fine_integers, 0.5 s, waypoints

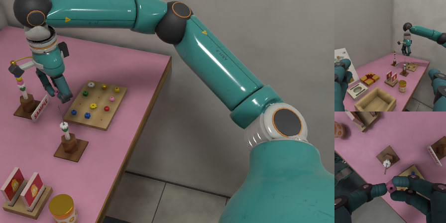R 599 -220 990, -1 -1 -100, 82 -58 -1, 5, tips 0 -13 129, 12 11 131, -12 7 130. L 399 274 1151, 61 -79 -7, -80 -60 -6, 126, tips 0 75 145, 12 -74 147, -12 -74 147. Base. Camera 162 346 1654, 20 -65 -73, -96 -29 0
59866,-22033,98969,-27882,-14453,215,468,0,-1280,12940,1152,1081,13104,-1152,715,12955,39899,27410,115123,17263,-9240,16621,12610,0,7515,14544,1151,-7408,14653,-1151,-7407,14653,0,0,0

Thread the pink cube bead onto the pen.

59625,-21145,99200,-27876,-14465,202,0,0,-1058,12840,1152,686,12906,-1151,722,12952,39903,27379,115123,17265,-9244,16621,12610,0,7516,14543,1152,-7410,14652,-1151,-7410,14652,-11,-8,-1
